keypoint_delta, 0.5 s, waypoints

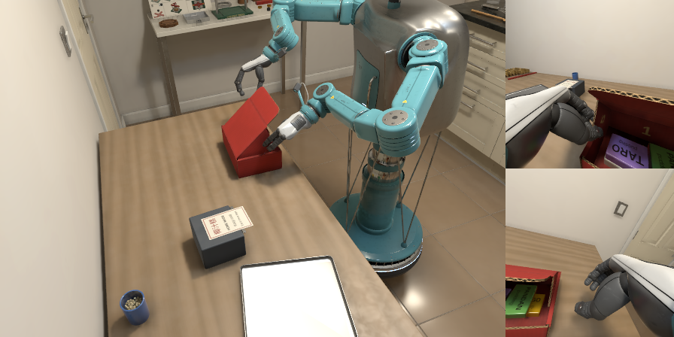R -49 621 1217, -15 92 -36, -98 -9 18, 35, tips 15 22 125, 21 72 125, 4 72 125. L 10 664 955, -64 74 20, 43 13 89, 4, tips 18 -32 125, 22 -54 126, 4 -48 124. Base. Camera 769, -4 62 78, 100 6 0

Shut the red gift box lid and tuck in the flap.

R491449501554517580511511494t500486500i500514500m500514500 L499502500500500498504502506t496492498i499505498m500500500 B500500500
